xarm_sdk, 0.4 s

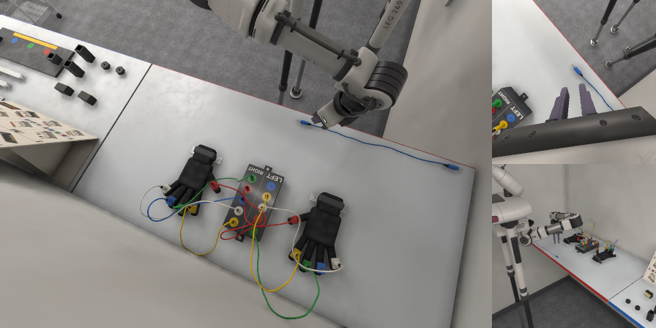R 529 108 973, -12 -32 -94, -93 37 -1, 20. Base. Camera 873 119 1534, -21 -21 -95, -50 86 -7
arm.set_servo_cartesian([529.4, 108.2, 973.1, -179.6, -20.0, -111.6])
arm.set_gripper_position(157)
base.move(0.0, 0.0, 0.0)

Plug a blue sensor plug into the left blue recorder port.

arm.set_servo_cartesian([502.2, 122.3, 963.1, -179.7, -30.3, -97.7])
